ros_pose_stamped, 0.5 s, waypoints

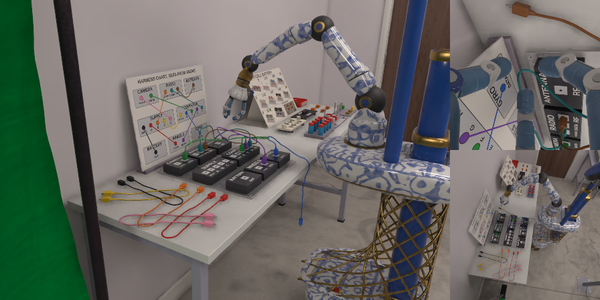R 652 49 939, 34 10 -94, -70 68 -19, 31, tips 0 -23 146, 20 12 147, -20 12 146. Base. Camera -192 1474 1375, 49 -80 -34, -85 -52 0
pose: {position: {x: 0.6519, y: 0.0495, z: 0.9388}, orientation: {x: -0.396, y: 0.900, z: -0.024, w: 0.178}}
gripper: {position: 0.0308}
thumb: {thumb_x: 0.0000, thumb_y: -0.0232, thumb_z: 0.1463}
index: {index_x: 0.0205, index_y: 0.0117, index_z: 0.1467}
middle: {middle_x: -0.0200, middle_y: 0.0122, middle_z: 0.1462}
base: {forward: 0.0000, left: 0.0000, turn_left: 0.000}

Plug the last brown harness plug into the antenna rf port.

pose: {position: {x: 0.6543, y: 0.0437, z: 0.8810}, orientation: {x: -0.479, y: 0.798, z: -0.294, w: 0.216}}
gripper: {position: 0.0311}
thumb: {thumb_x: 0.0000, thumb_y: -0.0239, thumb_z: 0.1467}
index: {index_x: 0.0209, index_y: 0.0118, index_z: 0.1466}
base: {forward: 0.0000, left: -0.0001, turn_left: 0.000}
